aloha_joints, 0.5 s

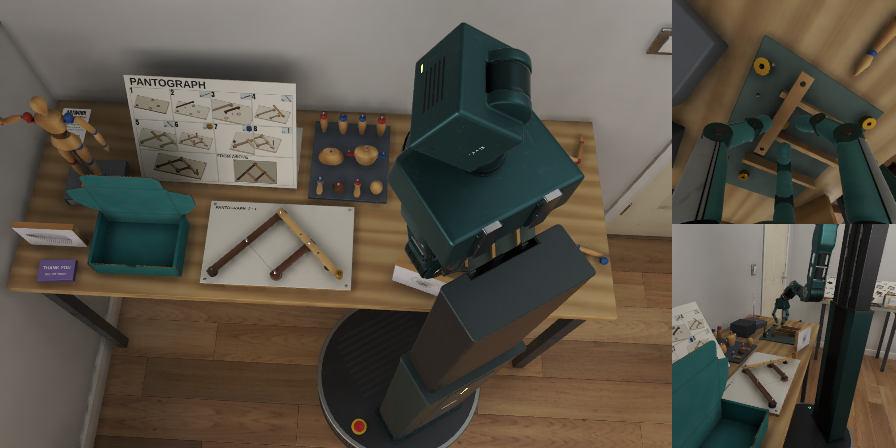R joints 90 1 93 35 -74 118, 138 -342 860, 0 0 -100, -85 52 0, 34, tips 0 -26 153, 22 13 152, -21 12 152. Torso joints 812. Base. Camera -245 355 2328, 36 -19 -92, -48 -88 0
[1.576, 0.016, 1.631, 0.607, -1.290, 2.052, 0.23, 0.000, -0.026, 0.153, 0.022, 0.013, 0.152, -0.021, 0.012, 0.152, 0.812, 0.000, 0.000, 0.000]

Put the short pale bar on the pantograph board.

[1.572, 0.021, 1.555, 0.619, -1.230, 2.012, 0.23, 0.000, -0.026, 0.153, 0.021, 0.012, 0.152, -0.021, 0.012, 0.153, 0.812, 0.000, 0.000, 0.000]
